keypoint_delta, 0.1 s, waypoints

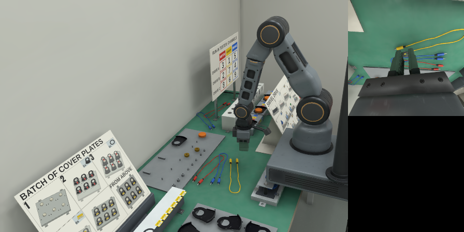R 232 771 1200, 0 100 1, -27 1 -96, 14. Base. Camera 878, -5 44 90, 99 11 0

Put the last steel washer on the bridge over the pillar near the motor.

R501500500497500494500500507 B465500500
